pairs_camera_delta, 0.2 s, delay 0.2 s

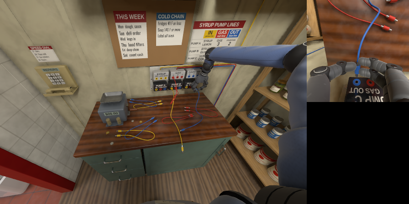R 428 -118 1008, -1 65 76, -99 8 -9, 4, tips 0 -15 160, 15 10 160, -15 14 162. Base. Camera 1605, 0 -76 -65

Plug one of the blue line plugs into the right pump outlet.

position x=+0 y=-6 z=+7 rotation rx=+2.5 ry=-0.1 rz=+0.0 grip=-4 thumb thumb_x=+0 thumb_y=+21 thumb_z=-14 index index_x=+0 index_y=-15 index_z=-9 middle middle_x=+0 middle_y=-19 middle_z=-11 | base forward=+0 left=+0 turn_left=+0.0
